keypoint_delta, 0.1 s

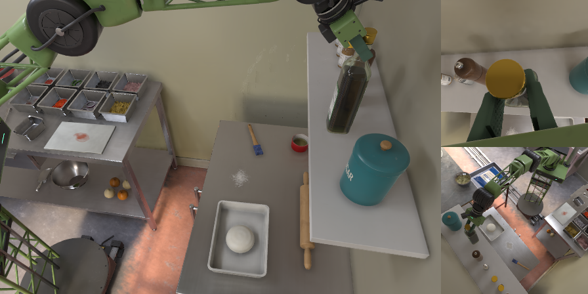R 314 387 605, 67 74 2, 3 0 -100, 26. Camera 1141, -3 75 66, 100 4 0

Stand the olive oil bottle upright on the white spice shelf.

R500507500501500473499500526
